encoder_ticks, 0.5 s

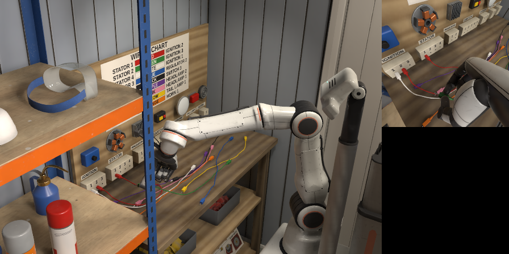R joints -35 4 99 -47 71 97, 589 276 106, 24 44 -87, 47 -83 -29, 0, tips 24 53 155, 26 80 157, 9 64 89, -15 61 80, -31 60 72. Torso joints 277. Base. Camera -291 1284 1011, 50 -74 -45, -83 -56 1
1654,2088,3180,1517,2859,3154,0,24,53,155,26,80,157,9,64,89,-15,61,80,-31,60,72,277,0,0,2048

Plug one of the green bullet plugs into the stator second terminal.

1749,2251,3035,1520,2912,3335,0,29,73,144,30,59,144,9,64,89,-14,60,79,-30,59,72,277,0,0,2048
